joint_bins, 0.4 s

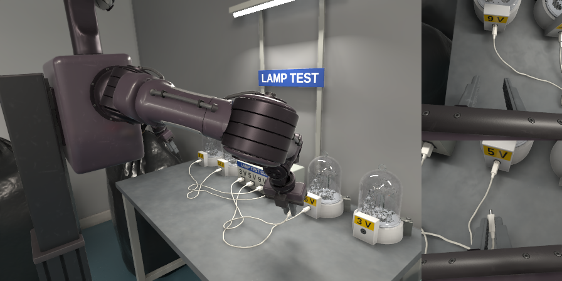R joints 60 75 -85 111 -42 -19 93, 488 -289 885, 42 17 -89, 36 -93 0, 11. L joints 43 91 -63 109 -45 -13 103, 471 437 930, 45 -1 -89, 0 -100 1, 38. Torso joints 781. Base. Camera -113 -792 1329, 53 81 -26, 82 -57 -7

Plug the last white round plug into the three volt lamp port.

123 140 136 95 132 143 134 0 128 128 128 128 128 128 128 87 128 128 128 128
